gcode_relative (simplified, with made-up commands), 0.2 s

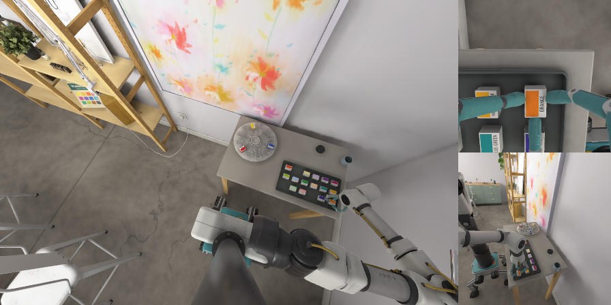R 332 -508 27, 0 0 -100, -84 54 1, 26, tips 0 -19 199, 18 11 199, -16 9 199. Base. Camera 33 5 1129, 34 12 -93, 31 -95 -1

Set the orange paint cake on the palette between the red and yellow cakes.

G91 G1 X2.4 Y6.2 Z15.6 A-0.2 B0.0 C-2.3 S11.1
M100 (middle) 1.1 -0.5 -0.2
